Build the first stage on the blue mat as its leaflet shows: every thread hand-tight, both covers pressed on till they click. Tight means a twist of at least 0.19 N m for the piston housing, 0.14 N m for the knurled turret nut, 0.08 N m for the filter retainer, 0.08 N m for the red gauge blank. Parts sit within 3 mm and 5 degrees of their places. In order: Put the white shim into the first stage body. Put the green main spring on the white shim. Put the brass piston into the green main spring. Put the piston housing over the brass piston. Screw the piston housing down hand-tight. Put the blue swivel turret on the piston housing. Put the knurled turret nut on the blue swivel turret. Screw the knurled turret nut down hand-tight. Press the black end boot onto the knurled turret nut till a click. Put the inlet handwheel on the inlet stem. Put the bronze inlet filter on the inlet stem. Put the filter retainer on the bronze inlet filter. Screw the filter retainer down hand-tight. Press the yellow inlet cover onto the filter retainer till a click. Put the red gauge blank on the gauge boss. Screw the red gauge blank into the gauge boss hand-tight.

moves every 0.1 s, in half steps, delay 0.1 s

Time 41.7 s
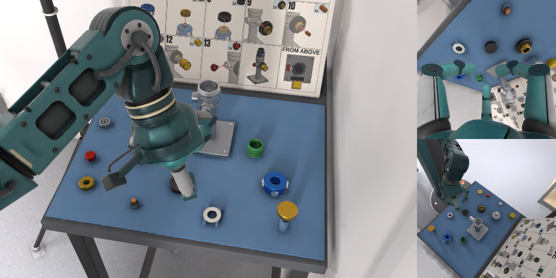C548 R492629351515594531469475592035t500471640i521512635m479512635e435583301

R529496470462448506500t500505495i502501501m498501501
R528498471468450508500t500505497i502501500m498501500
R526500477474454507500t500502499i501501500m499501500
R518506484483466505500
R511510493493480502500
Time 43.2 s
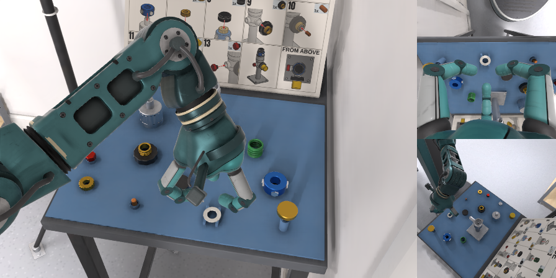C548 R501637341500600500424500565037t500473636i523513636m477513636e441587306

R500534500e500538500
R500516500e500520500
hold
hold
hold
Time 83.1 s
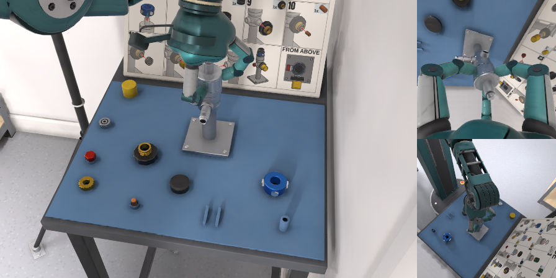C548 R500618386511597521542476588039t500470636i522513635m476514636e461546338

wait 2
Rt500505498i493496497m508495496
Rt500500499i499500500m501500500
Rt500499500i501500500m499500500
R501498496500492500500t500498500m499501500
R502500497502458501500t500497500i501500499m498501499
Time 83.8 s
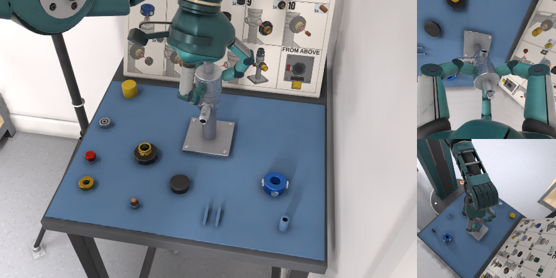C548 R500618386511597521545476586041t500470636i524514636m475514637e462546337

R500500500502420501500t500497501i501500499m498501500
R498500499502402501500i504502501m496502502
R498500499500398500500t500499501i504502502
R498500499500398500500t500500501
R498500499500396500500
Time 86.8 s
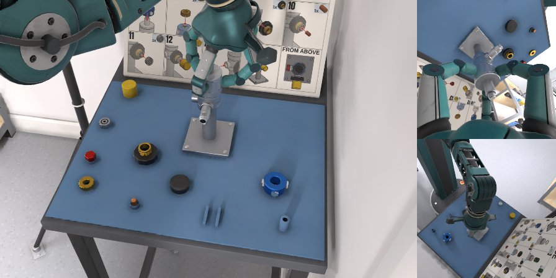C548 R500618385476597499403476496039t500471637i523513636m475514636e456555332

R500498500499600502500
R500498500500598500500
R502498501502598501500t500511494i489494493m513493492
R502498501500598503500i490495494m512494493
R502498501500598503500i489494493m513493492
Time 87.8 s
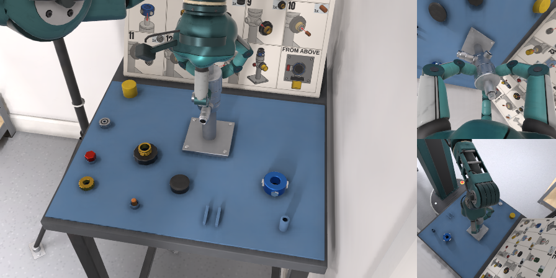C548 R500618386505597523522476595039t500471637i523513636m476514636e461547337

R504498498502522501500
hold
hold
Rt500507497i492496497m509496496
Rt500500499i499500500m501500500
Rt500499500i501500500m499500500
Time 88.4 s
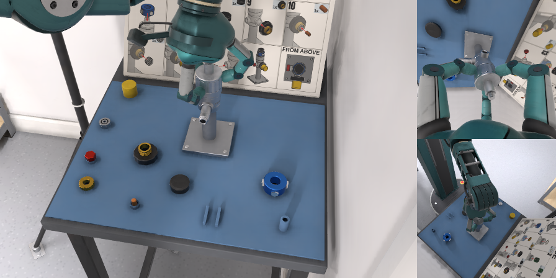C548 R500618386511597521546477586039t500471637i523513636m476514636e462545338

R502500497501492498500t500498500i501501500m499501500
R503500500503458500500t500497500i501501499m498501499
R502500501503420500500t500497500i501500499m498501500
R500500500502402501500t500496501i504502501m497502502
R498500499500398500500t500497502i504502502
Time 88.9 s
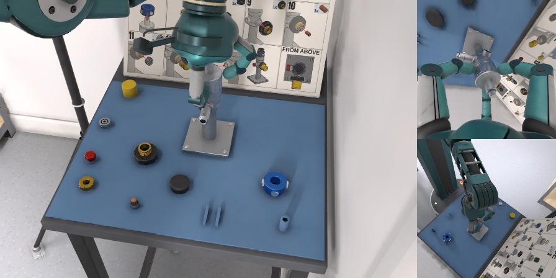C548 R501618386504597524518475595046t500468637i527515637m473515636e461547337

R500500500501398498500t500499502m498501502
R499500502501400498500t500500501i501501501
R499500502500400500500
R497500500500398500500
R500500500500398500500
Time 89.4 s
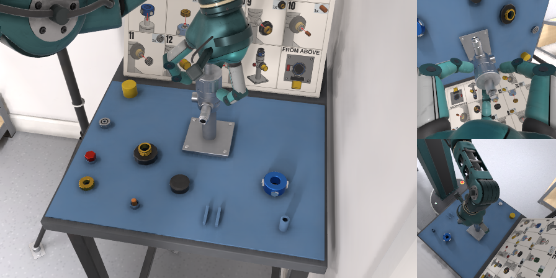C548 R500618385481597516427475564051t500466639i530517639m471517639e458551335

R498500499501400498500
R500500500501400498500
R498500499500400500500
R500500500500400500500
R500500500501406498500
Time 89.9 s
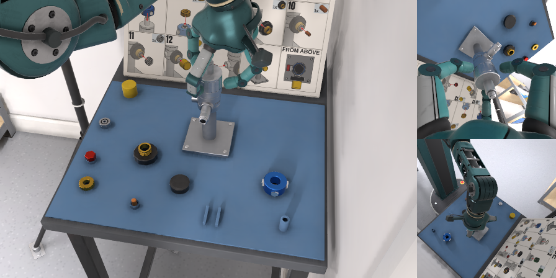C548 R499618385475597496404475488051t500466639i530517639m471517639e457554333

R501500498501440498500
hold
hold
R500500500
Rt500503498i497498498m502499498
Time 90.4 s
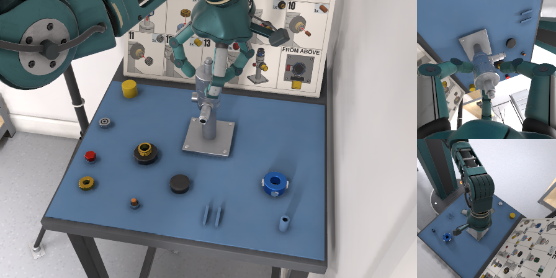C548 R500618384480597486419476447051t500466639i530517639m471517639e456556331

Rt500506498i495497498m504498498
Rt500505498
Rt500502499i497498499m503498499
Rt500496501i495497500m505497500
R498500499500502500500m501500500
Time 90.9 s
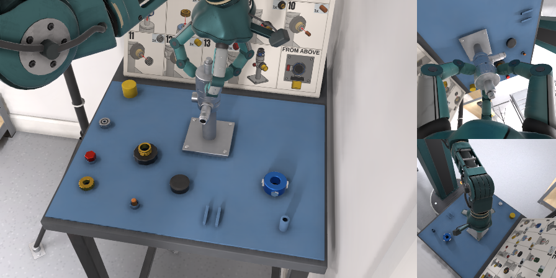C548 R500618385480597486419476447042t500470637i525514637m474515637e456556331

Rt500498500i499500499m501499499
R500500500500510500500t500505498i494497496m507496496
R502500501500522500500t500510495i489493492m513492492
R502500501500552500500t500512494i485491490m516491489
R500498500500580500500m516491490
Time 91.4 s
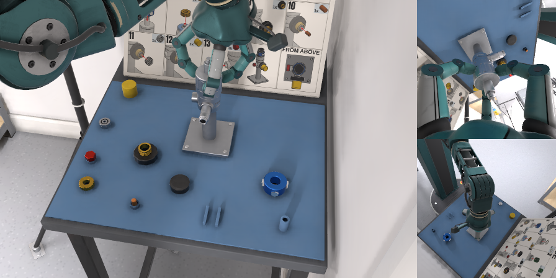C548 R499618384477597491410476464039t500470637i522513636m476514636e456556331

R500498500500596500500i486492491
R502498501499600502500
R502498501499598502500
R503498500499598502500
R503498500499598502500
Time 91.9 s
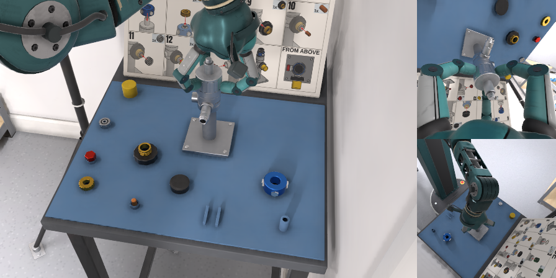C548 R499618385478597510412476541039t500470637i522513635m476514636e457554334

R503498500499598502500
R503498500500598500500
R503498500502598501500
R503498500502598501500
R502498497500598503500
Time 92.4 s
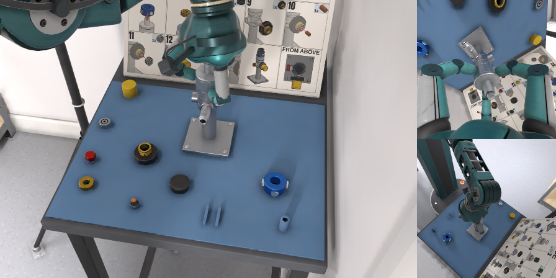C548 R500618386495597524478476594039t500470637i522513635m476514636e459549336

R502498497500598503500
R502498497502592501500
R502498497502558501500
R501498496502522501500
hold
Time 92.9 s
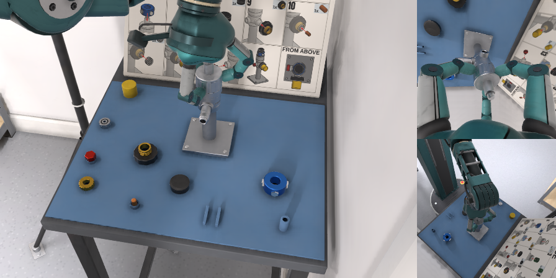C548 R500618386511597521545476586039t500470637i522513635m476514636e461546338

hold
Rt500508496i490494494m512493493
Rt500503499i496498498m504497498
Rt500499500i500500501m500500501
R502498497502492501500t500498500i501500500m499501500
R502500497502458501500t500497500i501501500
R501500498502422501500t500497500i501501499m498501499
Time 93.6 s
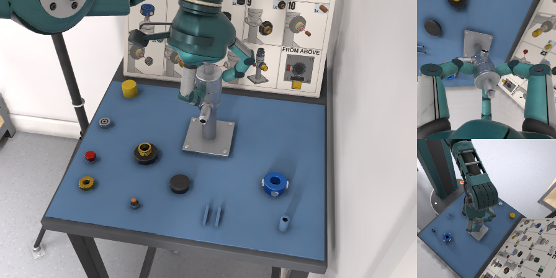C548 R501618386510597522541476588042t500469637i525514637m475514637e462546338

R498500499500404500500t500496503i504502501m496503502
R498500499500398500500t500498501i504502501
R498500499500398500500t500500501i504502502
R498500499500400500500i502501501
R499500502501400498500i500500501
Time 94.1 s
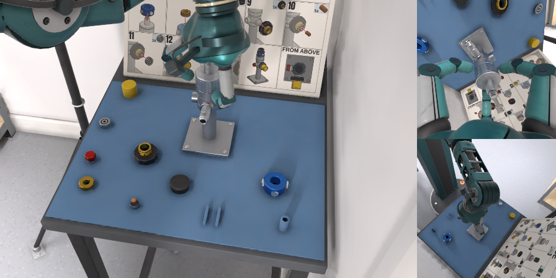C548 R500618385488597522457475587051t500465638i530517638m471517638e460549336

R499502502501400498500
R499500502500400500500
R498500499500400500500
R498500499500400500500
R498500499500400500500
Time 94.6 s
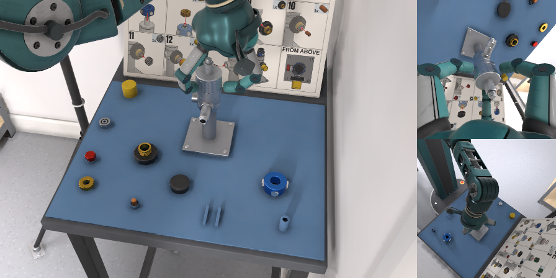C548 R500618385475597503405475516051t500466639i529517639m471517639e457553334

R500500500500400500500
R501500498501408498500
R501500498501442498500
R501500498502478501500
hold
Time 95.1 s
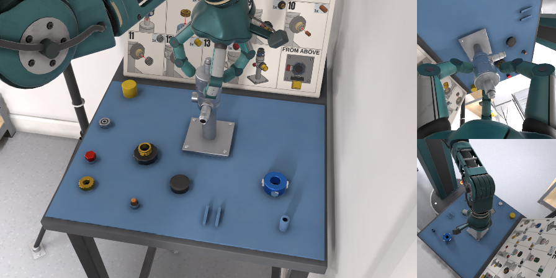C548 R500618385480597486418476448051t500466639i529517639m471517639e456556331

hold
Rt500503498i498499498m502499498
Rt500505498i496498498m504498498
R498500499498502499500i496498498
Ri497498499m503498499
Rt500497501i495497499m505497499
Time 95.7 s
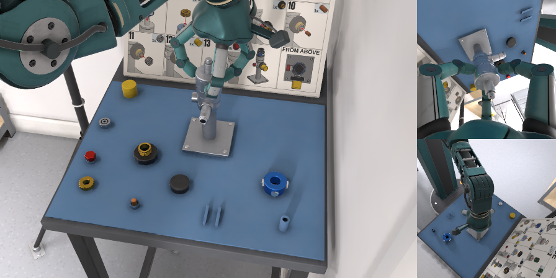C548 R500618384480597486418475449044t500470637i526515637m474515637e456556331

R500500500500502500500m501500500
R500500500500510500500t500497501i495497500
R502500501500522500500t500504498i495497497m506497497
R500500500500552500500t500509495i489494493m512493493
R499500502500580500500t500513493i485491489m517490489
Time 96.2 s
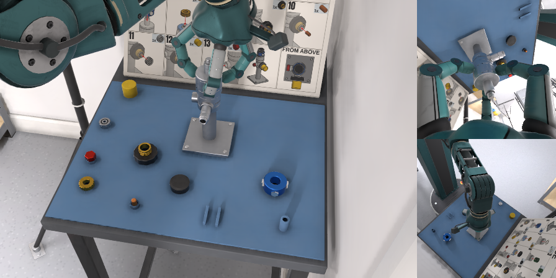C548 R500618384478597488414475456042t500468638i523513637m475515637e456556332

R502500501500594500500t500509495i488493492m514492491
R502498501500598500500t500507497i490494494m512493493
R502498501500598500500t500508496i489493493m514492492
R502498501500598500500t500510496i487493492m515491491
R502498501500598500500t500511495i486492491m516491490
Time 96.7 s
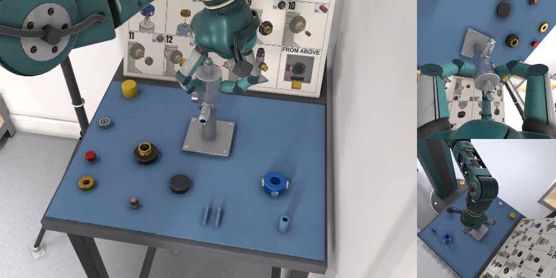C548 R499618385477597508409475534039t500470636i522513636m476514636e457554334

R503498500499598502500
R503498500499596502500
R503498500500596503500
R503498500502598501500
R504498498502598501500
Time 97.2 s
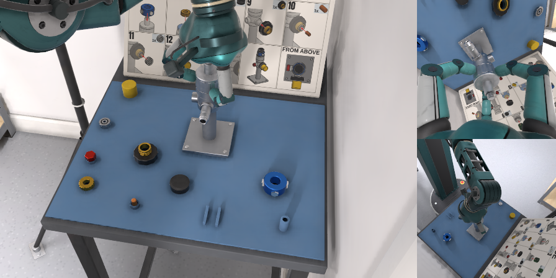C548 R499618386493597523470476592039t500470636i522513636m476514636e459549336

R504498498502598501500
R504498498502592501500
R504498495500558503500
R504498495
R504498495502504501500
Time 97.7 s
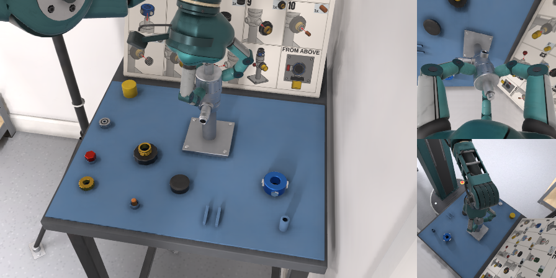C548 R500618386511597521544476586039t500470636i522513636m476514636e461546338

hold
hold
Rt500508496i490494494m513493493
Rt500503499i496498498m505497498
R504498495501498498500t500499500i500500501m500500501
R504498495501492498500i501500500m499501500
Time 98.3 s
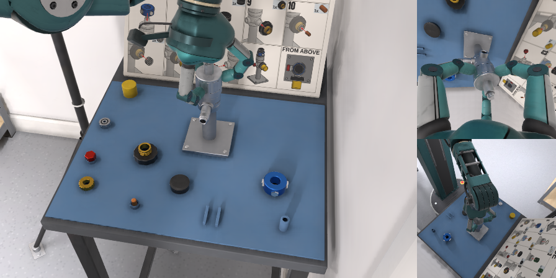C548 R500618386511597521546476586039t500470637i522513636m476514636e462546338

R502500497502458501500t500497500i501500500m498501500
R501500498502422501500t500497500i500500499m498501499
R500500500502404501500t500495503i504502501m496502502
R498500499500400500500t500498501i504502501
R498500499500400500500t500500501i504502502
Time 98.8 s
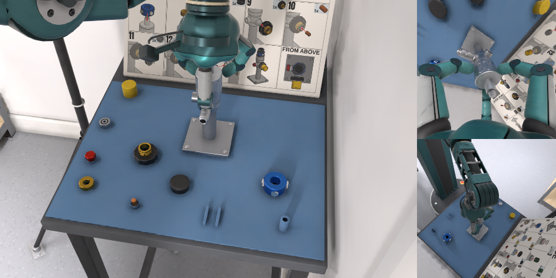C548 R500618386500597525501475597047t500466637i527515637m473516637e461547337

R498500499500400500500i502501501
R499500502500400500500
R499500502500400500500
R499500502501400498500
R498500499501402498500
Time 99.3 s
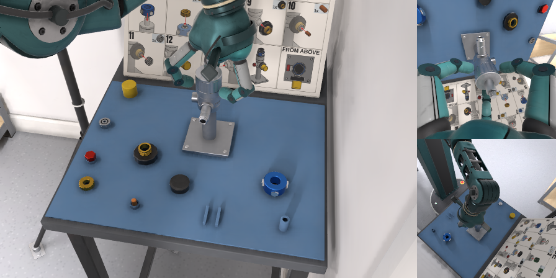C548 R500618385479597514423475559051t500466638i530517639m471517639e458551335

R498500499500400500500
R498500499500400500500
R498502499501402498500
R501500498501408498500
R503500500500442500500
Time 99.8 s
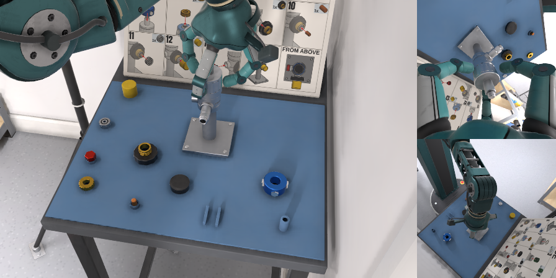C548 R499618385476597493407475473051t500466638i530517639m471517639e456555332

R501500498500480500500
hold
hold
Rt500503498i497498498m502499498
Rt500505498i495497498m504498498
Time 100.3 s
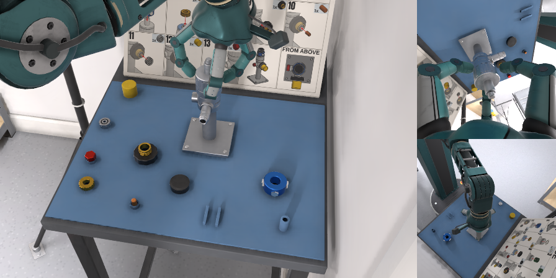C548 R500618384479597487417476451051t500466638i530517639m471517639e456556331

hold
Rm503498499
R500500500500502500500t500497501i495497499m505497499
Rm501500499
R500500500500510500500i499500500
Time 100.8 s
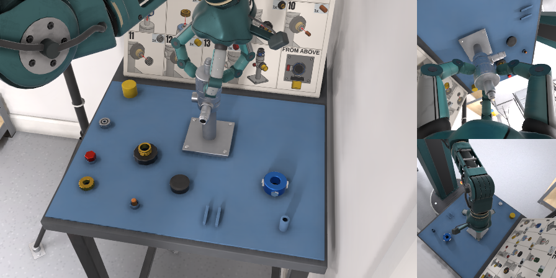C548 R500618384479597487416476451042t500468637i524514637m475515637e456556331

R500500500500522500500t500504498i494497496m506496496
R500500500500550500500t500510496i488493493m513492493
R500500500500580500500t500512494i484491490m517490490
R502498501500594500500
R502498501500596500500i486492491
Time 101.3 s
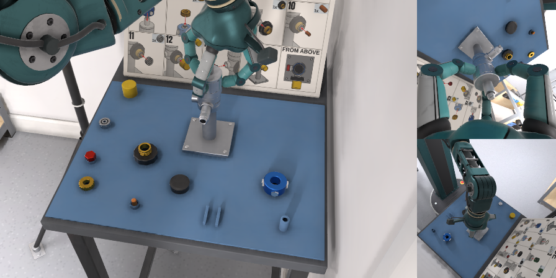C548 R499618385476597498403476493039t500470637i522513636m476514636e456555332

R502498501500596500500
R502498501499596502500
R502498501499598502500
R503498500500598503500
R503498500502596501500
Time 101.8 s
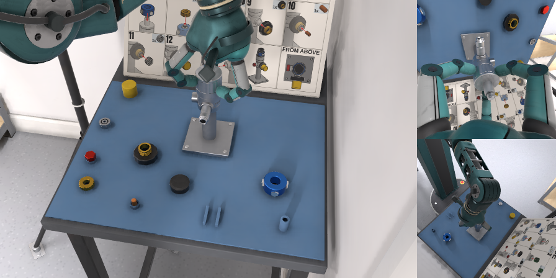C548 R499618385484597517434476571039t500470637i522513636m476514636e458552335

R503498500502596501500
R503498500500596503500
R504498498500596503500
R504498498500596503500
R504498498502592501500
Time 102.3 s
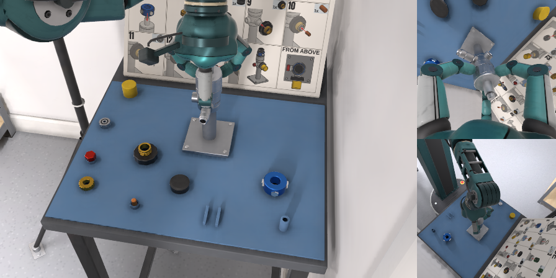C548 R500618386503597524513476596039t500470637i522513636m476514636e460547337

R504498495502558501500
R504498495502522501500
hold
hold
Rt500508496i489494494m512493493
Rt500503499i496498498m505497498
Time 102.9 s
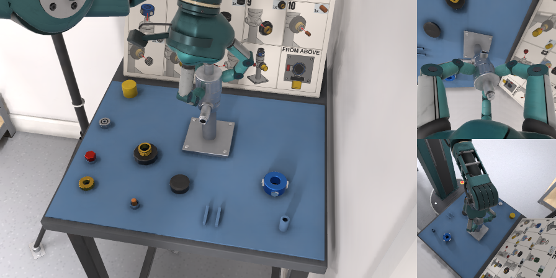C548 R500618386511597521546476586039t500470637i522513636m476514636e462546337

Rt500499500i500500501m500500501
R504498495500492500500t500498500i501500500m499501500
R502500497502458501500t500497500i501500499m498501500
R500500500502422501500t500497500i500500498m498501499
R498500499502404501500t500497502i503502500m496502502
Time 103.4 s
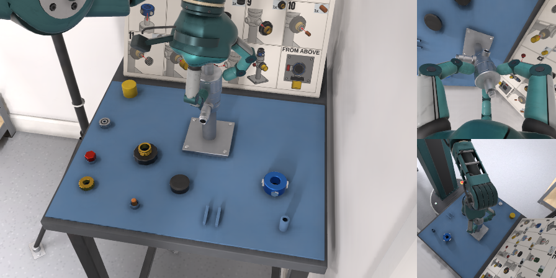C548 R501618386506597524528476593045t500467637i526515637m474515637e462546337

R498500499500400500500i504502502
R498500499500400500500i504502502
R499500502500400500500t500501500
R500500500501400498500t500501500i501500501
R498500499501402498500
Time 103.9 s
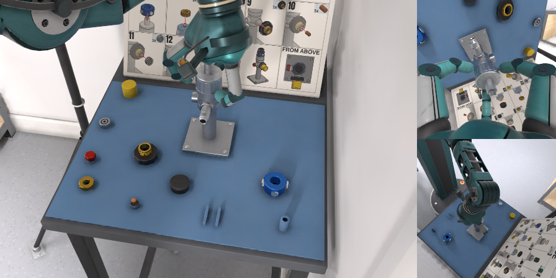C548 R500618385484597519443475578052t500466638i530517639m471517638e459549336

R497500500500402500500
R499500502500402500500
R500500500500400500500
R500500497501400498500
R498500499501402498500
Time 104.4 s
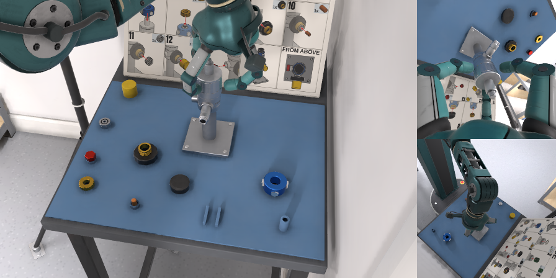C548 R500618385475597497404475491052t500466639i530517639m471517638e457554333

R500500500500410500500
R501500498500442500500
R501500498
hold
hold
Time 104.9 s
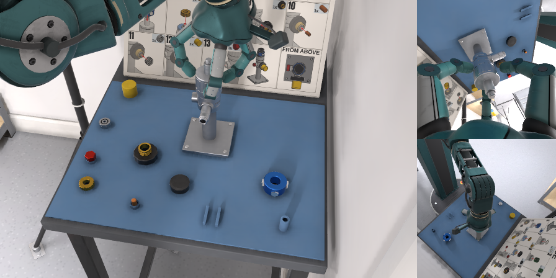C548 R500618385479597487416475451052t500466639i530517639m471517638e456556331

Rt500505498i496497497m504498498
hold
hold
R500500500500502500500t500498501i496498499m504498499
Rt500497502i496497500m501500500
R500500500500502500500t500497501
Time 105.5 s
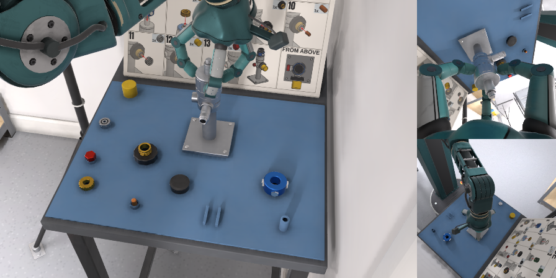C548 R500618385479597487416475452043t500469637i526515636m474515637e456556331

R500500500500508500500t500502499i497498498m504498498
R500500500500522500500t500508496i492495494m510494494
R500500500500552500500t500512494i486492491m516491490
R500500500500580500500t500511495i486492491m516491490
R500498500500592500500
